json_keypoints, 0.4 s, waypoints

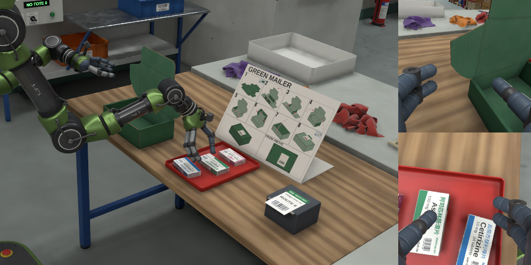R 617 -476 864, 1 -50 -87, -98 -17 8, 71, tips 0 -44 146, 12 43 147, -12 43 147. L 622 94 962, 82 -48 -31, -50 -87 0, 70, tips 0 44 145, 12 -43 146, -12 -43 146. Base. Camera -458 -1594 1748, 61 65 -46, 75 -65 7
{"right": {"points": [615.6, -416.3, 967.9, 661.7, -468.1, 860.0, 572.6, -483.7, 867.6], "thumb": [0.0, -44.4, 145.5], "index": [11.5, 43.4, 146.9], "middle": [-11.5, 43.4, 146.7]}, "left": {"points": [523.1, 151.3, 998.9, 599.4, 55.6, 961.4, 644.3, 133.1, 961.7], "thumb": [0.0, 43.9, 145.2], "index": [11.5, -42.7, 146.3], "middle": [-11.5, -42.7, 146.5]}, "base": [0.0, 0.0, 0.000]}

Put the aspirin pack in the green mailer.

{"right": {"points": [618.5, -451.4, 972.1, 663.1, -497.9, 861.0, 571.8, -495.9, 861.1], "thumb": [0.0, -44.7, 145.5], "index": [11.5, 43.8, 146.9], "middle": [-11.5, 44.0, 146.8]}, "left": {"points": [523.2, 151.0, 999.3, 599.3, 55.1, 961.4, 644.4, 133.0, 961.7], "thumb": [0.0, 44.2, 145.2], "index": [11.5, -43.1, 146.3], "middle": [-11.5, -43.0, 146.5]}}
